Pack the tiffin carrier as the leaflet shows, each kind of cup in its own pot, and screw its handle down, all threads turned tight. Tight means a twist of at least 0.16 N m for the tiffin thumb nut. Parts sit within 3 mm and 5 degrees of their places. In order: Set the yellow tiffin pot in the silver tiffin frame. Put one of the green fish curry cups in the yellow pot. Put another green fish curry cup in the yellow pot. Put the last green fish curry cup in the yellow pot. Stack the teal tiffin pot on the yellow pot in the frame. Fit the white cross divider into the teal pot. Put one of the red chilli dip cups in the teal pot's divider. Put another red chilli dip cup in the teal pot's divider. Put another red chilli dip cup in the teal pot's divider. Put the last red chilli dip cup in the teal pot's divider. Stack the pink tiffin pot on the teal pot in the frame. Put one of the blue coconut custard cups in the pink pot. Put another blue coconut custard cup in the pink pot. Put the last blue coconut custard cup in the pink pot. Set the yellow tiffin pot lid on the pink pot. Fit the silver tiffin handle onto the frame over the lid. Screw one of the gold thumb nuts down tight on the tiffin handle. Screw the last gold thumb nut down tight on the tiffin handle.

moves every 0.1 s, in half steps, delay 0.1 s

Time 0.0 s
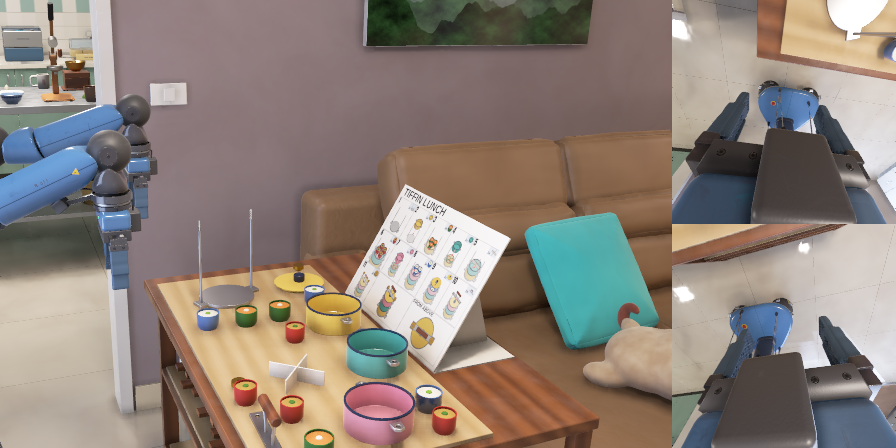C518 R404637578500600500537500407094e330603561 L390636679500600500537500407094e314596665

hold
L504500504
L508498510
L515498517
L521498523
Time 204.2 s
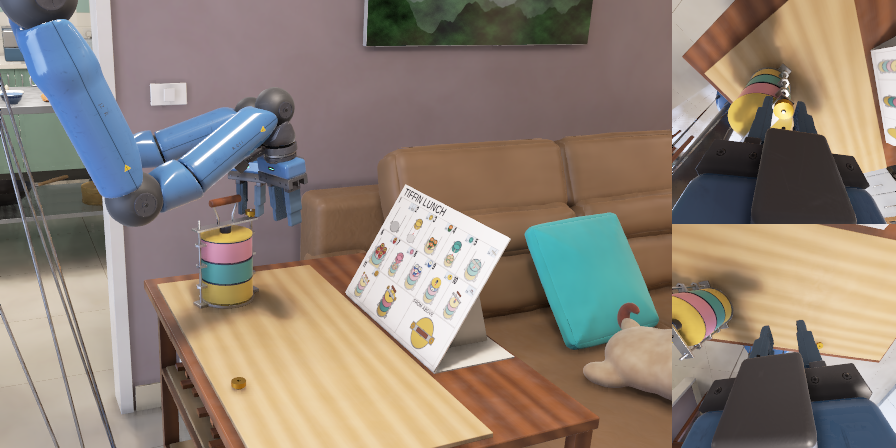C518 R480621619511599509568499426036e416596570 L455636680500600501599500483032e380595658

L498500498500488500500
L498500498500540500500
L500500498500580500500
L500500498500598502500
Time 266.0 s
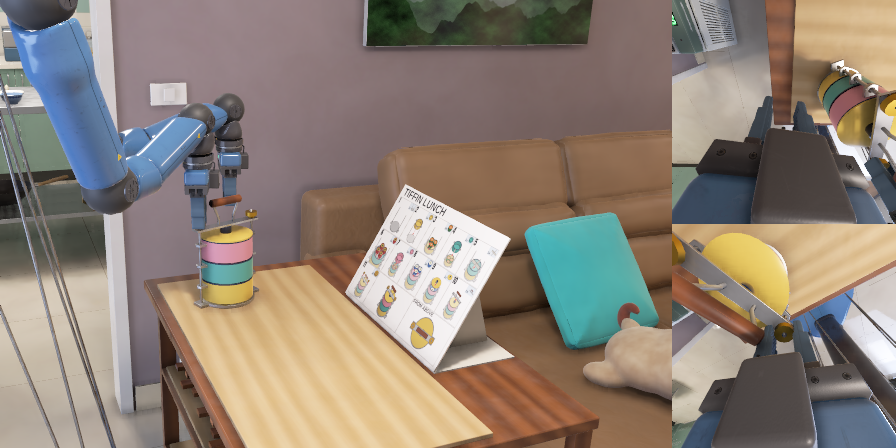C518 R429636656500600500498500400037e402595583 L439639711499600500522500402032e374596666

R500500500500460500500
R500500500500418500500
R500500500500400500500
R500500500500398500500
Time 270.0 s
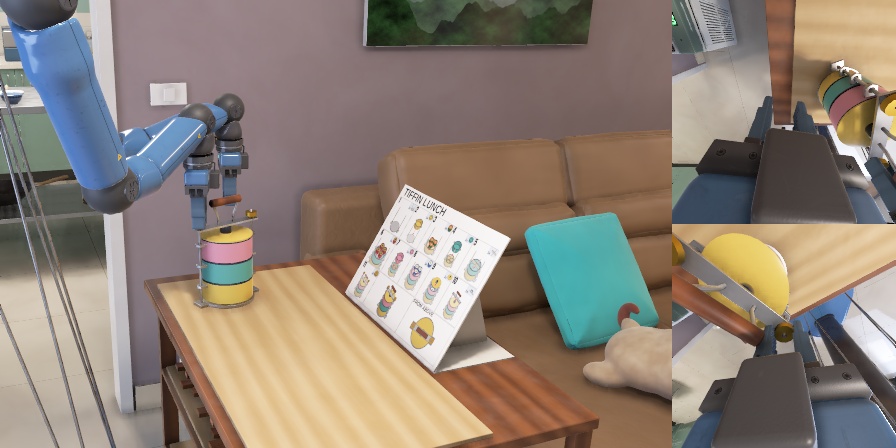C518 R429636656500600500498500400027e402595583 L439639710499600500522500402032e374596666

R500498500500460500500
R500498500500418500500
R500500500500402500500
R500500498500400500500
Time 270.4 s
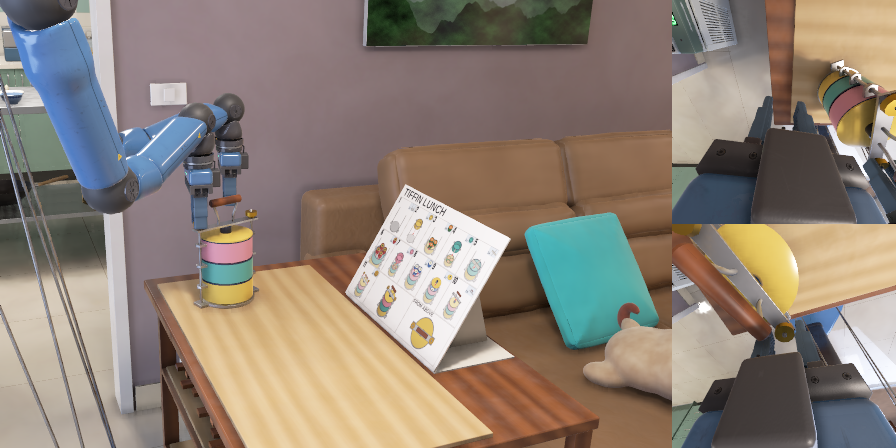C518 R429636656500600500554500416032e402595583 L439639710499600500522500402032e374596666

R500500498500398500500
R498500500500398500500
R498500500500400498500
R500500500500406498500
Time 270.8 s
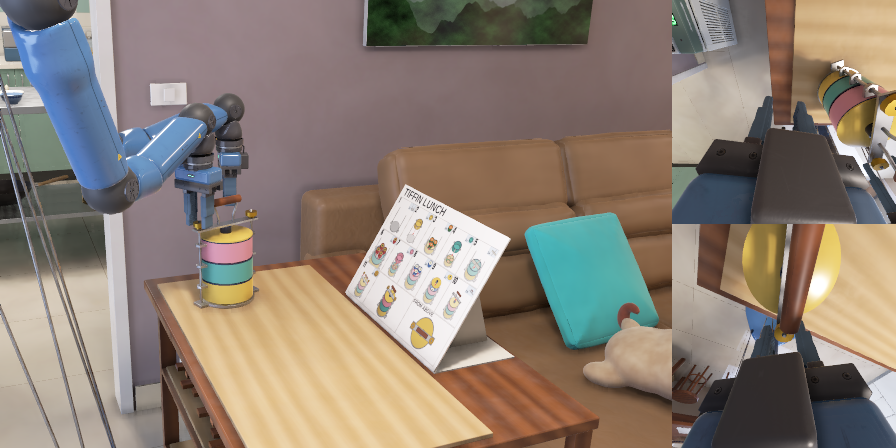C518 R429636656500600500595500468032e402595583 L439639710499600500522500402032e374596666

R500500500500442500500
R500498500500480500500
hold
R500500500500500500500
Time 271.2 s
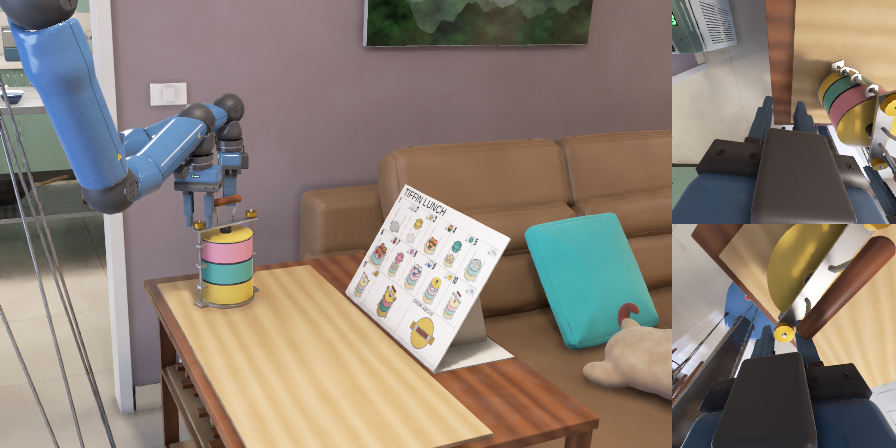C518 R429636656500600500600500494032e402595583 L439639710499600500522500402032e374596666

hold
R500500500500500500487
hold
R498500498500508500500
R498500498500544500500
R500500500500580500500
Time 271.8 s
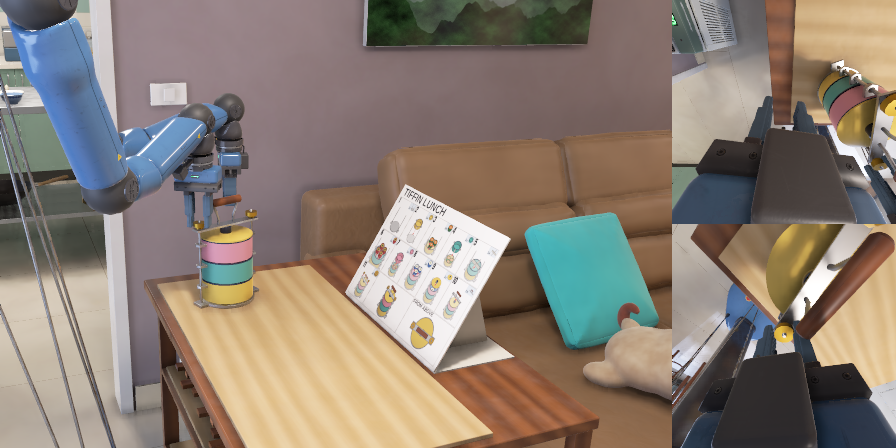C518 R429636656500600500598500480027e402595583 L439639711499600500522500402032e374596666

R500500500500598500500
R500500500500602500500
R500500500500602502500
R500500500500600502500
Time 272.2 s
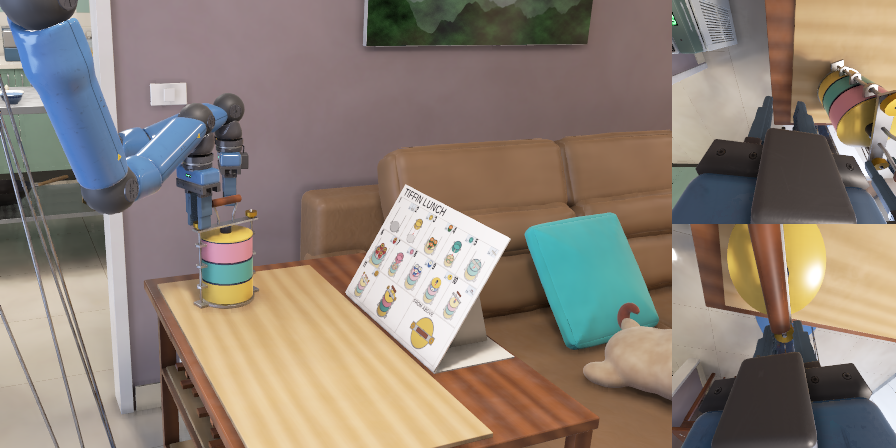C518 R429637656500600500558500418027e402595583 L439639710499600500522500402032e374596666

R500500500500600500500
R500500500500594500510
R500500500500560500505
R500498500500514500500
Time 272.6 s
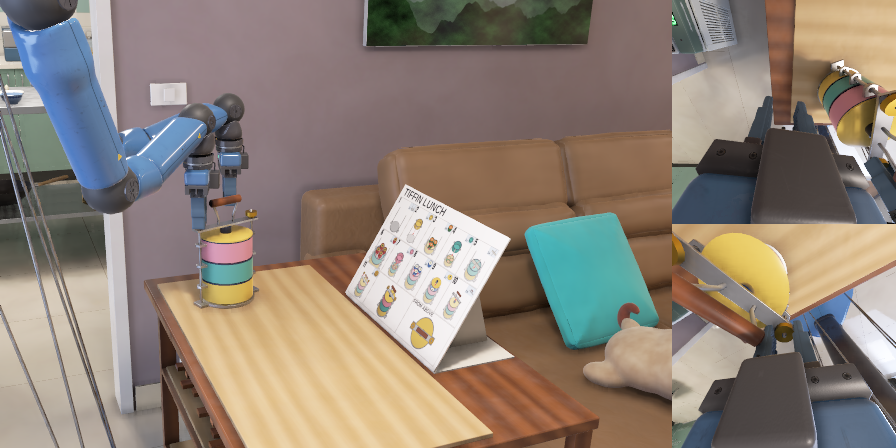C518 R429637656500600500499500400027e402595583 L439639710499600500522500402032e374596666

R500498500500460500500
R500498500500418500500
R500500500500402500500
R498500498500398500500
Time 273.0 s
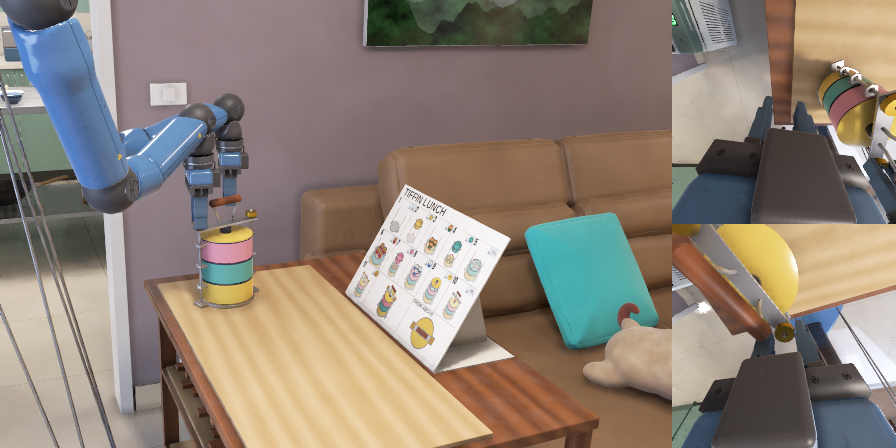C518 R429636656500600500555500416032e402595583 L439639710499600500522500402032e374596666

R498500498500398500500
R500500500500398500500
R500500500500400500500
R500500500500408500487
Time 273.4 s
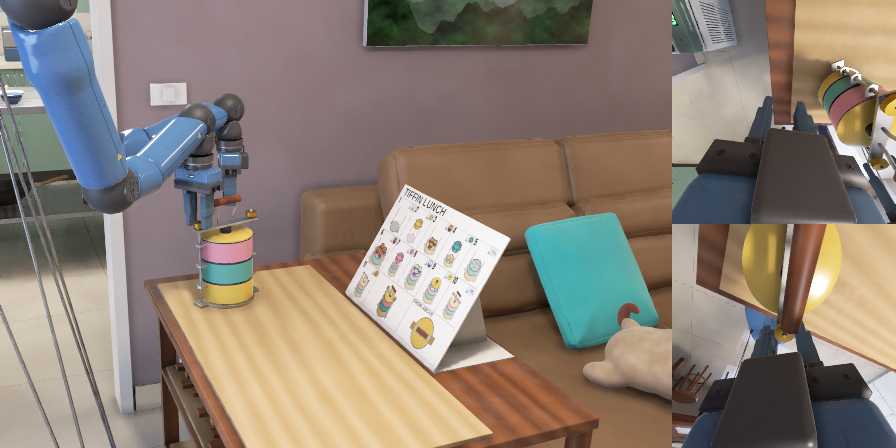C518 R429637656500600500595500468032e402595583 L439639710499600500522500402032e374596666

R500500500500442500500
R500498500500486500500
R500498500500540500500
R500500500500582500500
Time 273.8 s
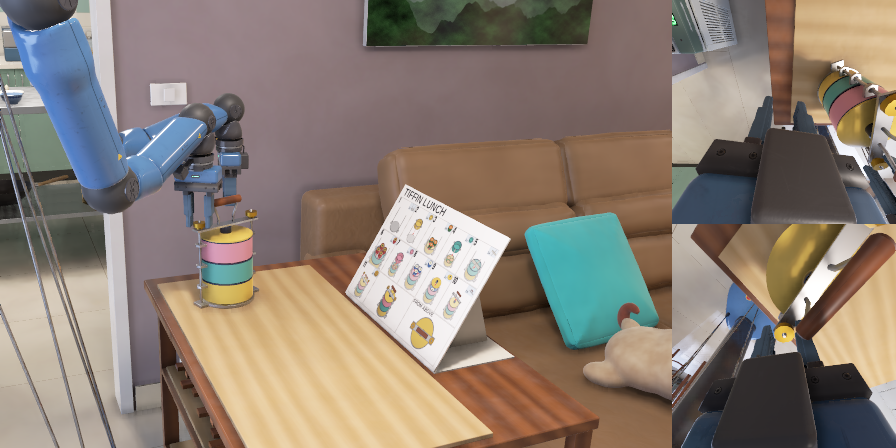C518 R429636656500600500598500480027e402595583 L439639710499600500522500402032e374596666

R500500500500598500500
R500500498500600500500
R500500498500600500500
R498500500500602500500
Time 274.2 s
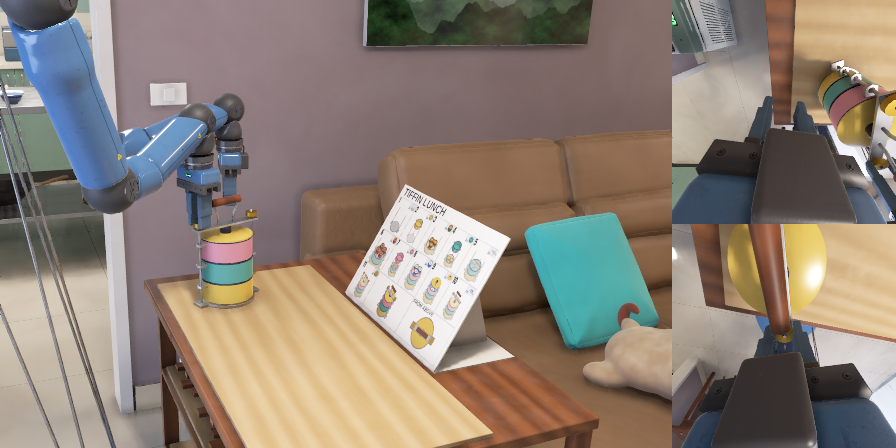C518 R429637656500600500558500419026e402595583 L439639711499600500522500402032e374596666

R498500500500602500500
R498500500500594500510
R498500500500558500507
R498500500500514500500
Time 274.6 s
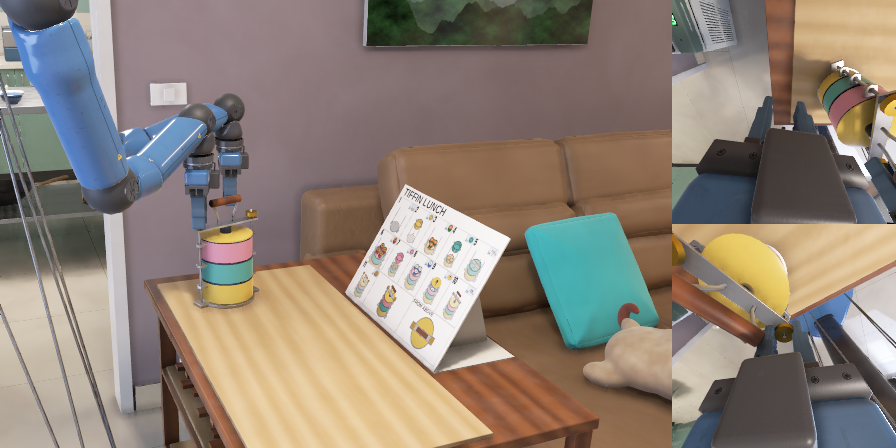C518 R429637656500600500499500400026e402595583 L439639710499600500522500402032e374596666

R498500500500460500500
R500498500500418500500
R500498500500402500500
R500498500500398500500
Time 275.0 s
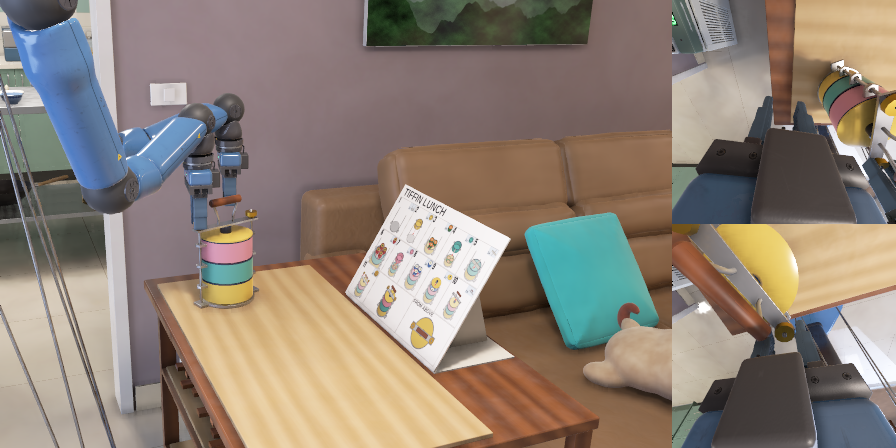C518 R429636656500600500546500411033e402595583 L439639711499600500522500402032e374596666

R500500500500398500500
R500500500500398500500
R500500498500400500500
R500500498500408500486
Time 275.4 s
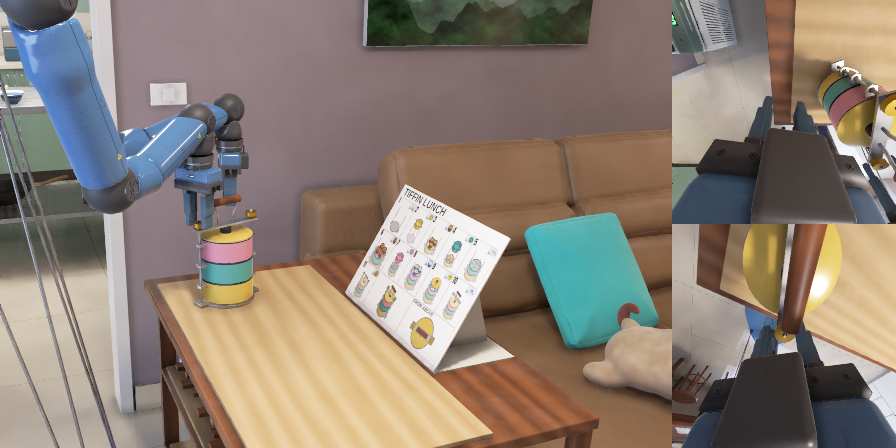C518 R429636656500600500595500469033e402595583 L439639710499600500522500402032e374596666

R500500500500442500500
R500498500500486500500
R500498500500540500500
R500500500500582500500
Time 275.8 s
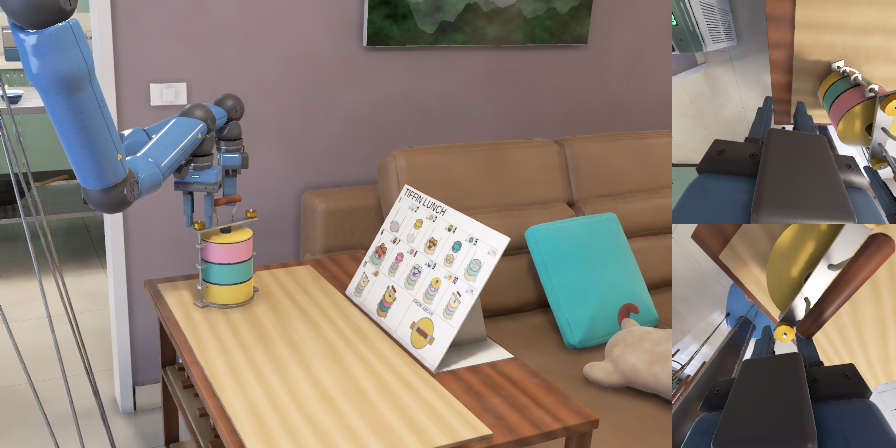C518 R429636656500600500598500481027e402595583 L439639710499600500522500402032e374596666

R500500500500598500500
R500500500500600500500
R500500500500602500500
R500500500500602500504
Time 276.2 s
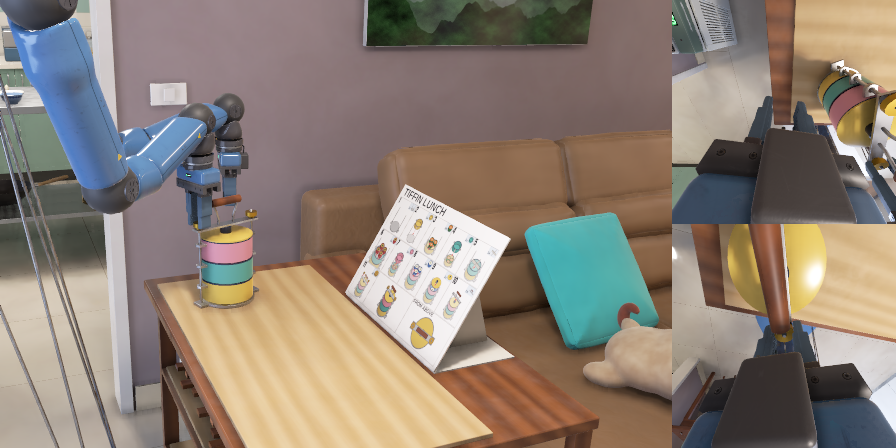C518 R429636656500600500550500413026e402595583 L439639710499600500522500402032e374596666

R500500500500602500500
R500500500500594500510
R500500500500558500506
R500500500500514500500
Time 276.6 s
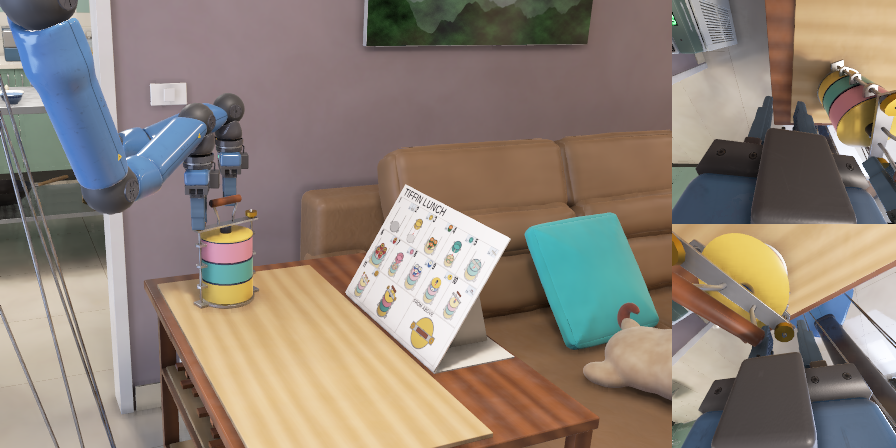C518 R429637656500600500498500400036e402595583 L439639710499600500522500402032e374596666

R500500500500460500500
R498500500500418500500
R498498500500402500500
R500498498500400500500
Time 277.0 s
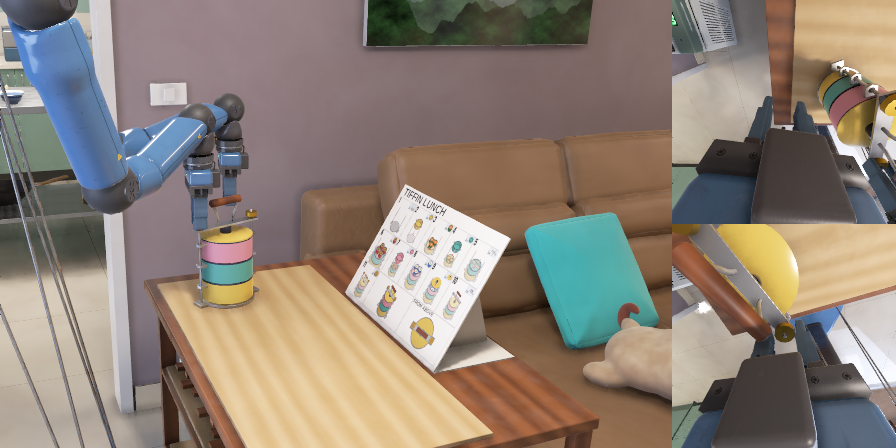C518 R429637656500600500547500411032e402595583 L439639710499600500522500402032e374596666

R500500500500400500500
R500500500500398500500
R500500500500398500500
R500500500500406500500
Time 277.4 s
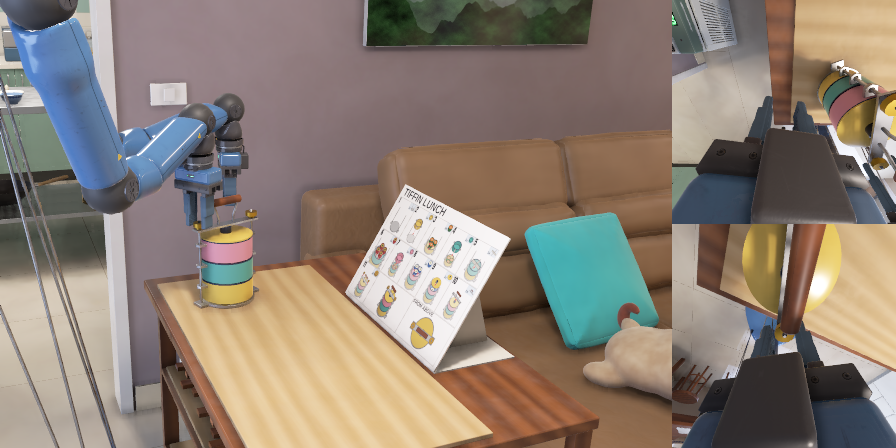C518 R429637656500600500595500469032e402595583 L439639710499600500522500402032e374596666

R500500500500442500500
R500498500500480500500
hold
hold
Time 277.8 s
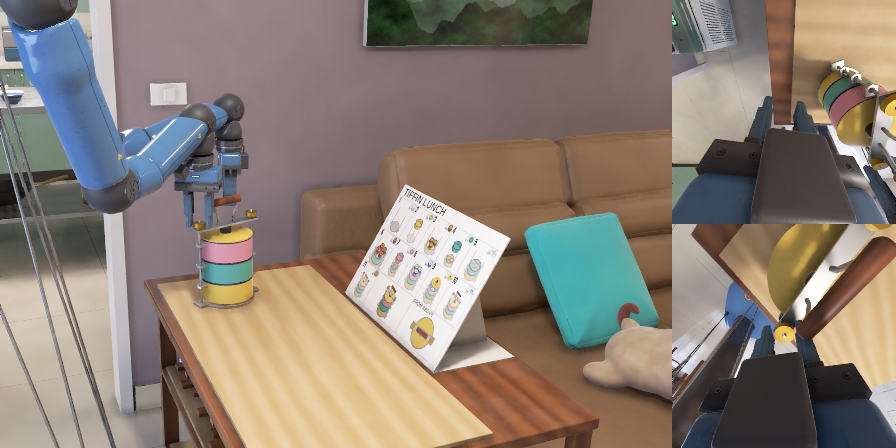C518 R429636656500600500600500494032e402595583 L439639710499600500522500402032e374596666

R500500498500500498487
R500500500500506498500
R500500500500544500500
R500498500500582500500
